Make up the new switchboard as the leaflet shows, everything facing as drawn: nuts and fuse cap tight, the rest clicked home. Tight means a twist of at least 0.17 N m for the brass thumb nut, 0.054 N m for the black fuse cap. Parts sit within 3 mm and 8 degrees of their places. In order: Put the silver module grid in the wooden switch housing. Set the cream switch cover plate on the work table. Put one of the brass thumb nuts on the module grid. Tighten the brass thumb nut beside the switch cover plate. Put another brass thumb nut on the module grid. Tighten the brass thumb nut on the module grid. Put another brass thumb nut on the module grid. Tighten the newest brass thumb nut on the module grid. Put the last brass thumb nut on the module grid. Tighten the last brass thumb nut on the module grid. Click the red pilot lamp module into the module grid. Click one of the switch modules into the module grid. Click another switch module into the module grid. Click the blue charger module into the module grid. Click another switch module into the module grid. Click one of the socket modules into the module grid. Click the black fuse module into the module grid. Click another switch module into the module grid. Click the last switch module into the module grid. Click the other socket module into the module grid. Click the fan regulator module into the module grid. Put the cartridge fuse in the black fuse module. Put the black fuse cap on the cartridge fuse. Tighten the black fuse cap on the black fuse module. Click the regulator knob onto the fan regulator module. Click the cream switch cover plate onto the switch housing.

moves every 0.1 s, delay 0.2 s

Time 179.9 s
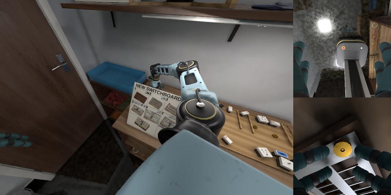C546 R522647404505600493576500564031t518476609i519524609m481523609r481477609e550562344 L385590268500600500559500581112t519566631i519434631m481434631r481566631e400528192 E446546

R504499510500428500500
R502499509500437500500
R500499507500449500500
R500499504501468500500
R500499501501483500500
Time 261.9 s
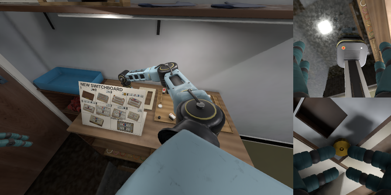C546 R468647380503600493594500533014t518484608i519515607m481513607r481486607e528565346 L385590268500600500559500581112t519566631i519434631m481434631r481566631e401528193 E446546

R490502502499570500500i500501501
R491502504500571500500
R492502506500569500500e497499499
R494502506500560501500e497498500
R497502506500548501500i500500501
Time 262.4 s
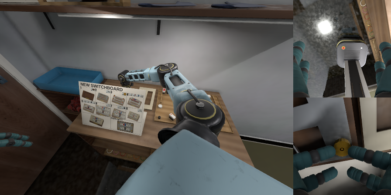C546 R464647380496600493587500450015t518484608i519515607m481515608r481485608e528566346 L385590268500600500559500581112t519566631i519434631m481434631r481566631e401528193 E446546

R499502504500530500500t500501500m500499500r500501500
R501502502500516500500i500499500
hold
hold
hold
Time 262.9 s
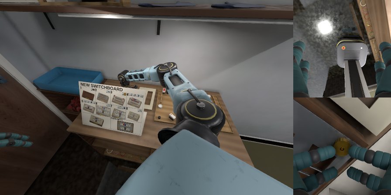C546 R462647382493600497542500409015t518484608i519516607m481514608r481486608e527565346 L385590268500600500559500581112t519566631i519434631m481434631r481566631e401528193 E446546

Ri500500501m500501500r500499500
hold
R502502499500499500500t500499500i500499500m500499500r500500501
R502503499500498500500t500498500i500502500m500502500r500498500
R502504499t500495500i500505500m500504500r500496500
R501505499t500493500i500508501m500508500r500492500
Rt500492501i500509503m500507501
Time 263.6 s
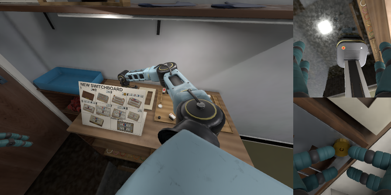C546 R462647382493600497541500409016t518483608i519516606m481515608r481485608e527565346 L385590268500600500559500581112t519566631i519434631m481434631r481566631e401528193 E446546

Rt500495501r500494501
Rt500496502i500503502m500503501
hold
Rt500498502i500502502
Rt500504502i500496502m500494500r500506500
Rt500511501i500489501m500488500r500512500
Rt500511501
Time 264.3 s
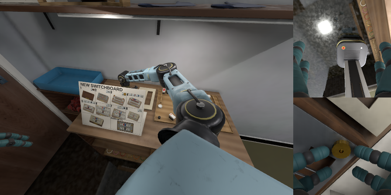C546 R462648382493600497541500409031t518476608i519523608m481523609r481477609e527565346 L385590268500600500559500581112t519566631i519434631m481434631r481566631e401528193 E446546

Rt500502499i500496498m500496498r500504498
Rt500504495i500491493m500493493r500507493
Rt500509490i500485486m500489488r500512488
Rt500511491i500484486m500487488r500513488
Rt500512493i500483488m500489493r500511493
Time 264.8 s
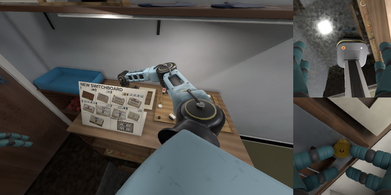C546 R462648382493600497541500409019t518482608i519517608m481513607r481487607e527565346 L385590268500600500559500581112t519566631i519434631m481434631r481566631e401528193 E446546

R501500500500500501500t500512493m500494498r500506498
R501500500500502501500i500484490
R501502500500506500500t500510494i500486492
R501503501500512500500t500507496i500488493m500497498r500503498
R500503502500517500500t500505498i500491496m500499500r500501500
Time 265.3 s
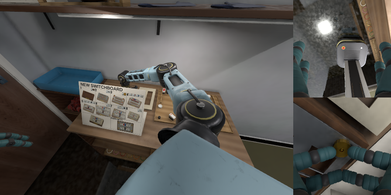C546 R462648382492600497541500409014t518485606i519515606m481505602r481494603e527565346 L385590268500600500559500581112t519566631i519434631m481434631r481566631e401528193 E446546

R500503503500521500500t500503499i500494498m500502502r500498502
R501504503500523501500t500501501i500498500m500505503r500495503
R501504504500524501500t500500501i500500501m500505503r500494503
R501504504500525501500t500502501i500498501m500502502r500498502
R501504504499524500500
